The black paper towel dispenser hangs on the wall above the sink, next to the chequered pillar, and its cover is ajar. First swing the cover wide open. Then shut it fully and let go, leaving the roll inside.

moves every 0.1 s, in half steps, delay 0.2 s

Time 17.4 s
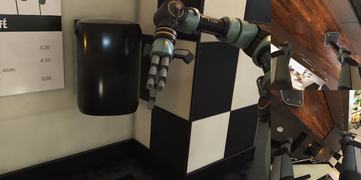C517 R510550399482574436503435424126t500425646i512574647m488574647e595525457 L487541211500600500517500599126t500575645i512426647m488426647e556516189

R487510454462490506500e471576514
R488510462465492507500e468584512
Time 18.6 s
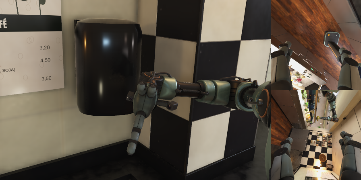C517 R503557381485494401518402503126t500425646i512574647m488574647e588566459 L487541211500600500517500599126t500575645i512426647m488426647e556516189

R513520548437516499500
R518518568439518501500
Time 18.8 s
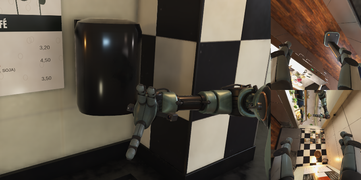C517 R503560384481472406519405524126t500425646i512574647m488574647e592573456 L487541211500600500517500599126t500575645i512426647m488426647e556516189

R519516586439520501500
R524518601439524501500
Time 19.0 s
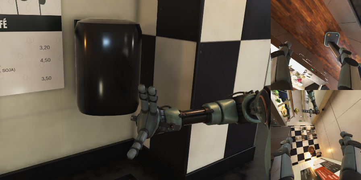C517 R504561392474451416521413544126t500425646i512574647m488574647e597576454 L487541211500600500517500599126t500575645i512426647m488426647e556516189

R528522613441524500500
R530528620444526501500
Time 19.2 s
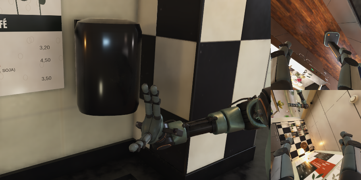C517 R506563403467434432526425561126t500425646i512574647m488574647e601579452 L487541211500600500517500599126t500575645i512426647m488426647e556516189

R533532622446526501500
R530534619449524499500
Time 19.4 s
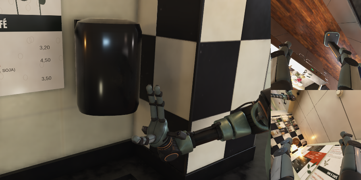C517 R509566417461422451533439572126t500425646i512574647m488574647e605582449 L487541211500600500517500599126t500575645i512426647m488426647e556516189

R527536622451524497500
R514532622451526493500
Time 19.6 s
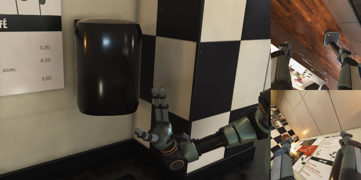C517 R512570430457414471540453579126t500425646i512574647m488574647e608585446 L487541211500600500517500599126t500575645i512426647m488426647e556516189

R500528624450524489500
R488520613451520486500
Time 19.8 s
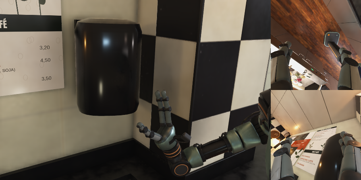C517 R514574445452412491547467582126t500425646i512574647m488574647e610586445 L487541211500600500517500599126t500575645i512426647m488426647e556516189

R481516603455518485500
R477510579465512488500
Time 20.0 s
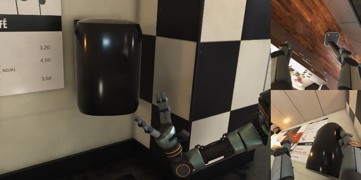C517 R513577458448415511552479583126t500425646i512574647m488574647e610585445 L488541211500600500517500599126t500575645i512426647m488426647e556516189

R481508559472508490500
R490502533484504495500
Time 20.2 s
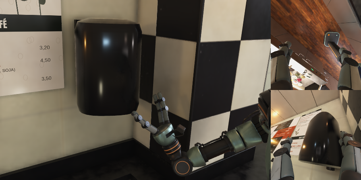C517 R510579468445420525556487582126t500425646i512574647m488574647e610584446 L487541211500600500517500599126t500575645i512426647m488426647e556516189

R495498512
R500496500497500499500
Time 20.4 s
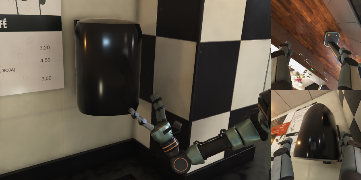C517 R509580472444424531557491582126t500425646i512574647m488574647e609583447 L487541211500600500517500599126t500575645i512426647m488426647e556516189

hold
hold
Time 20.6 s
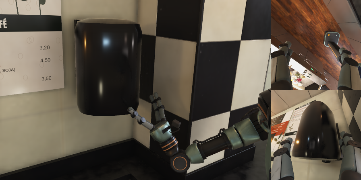C517 R508580472443424532557492582126t500425646i512574647m488574647e609582448 L487541211500600500517500599126t500575645i512426647m488426647e556516189

R502498499
hold
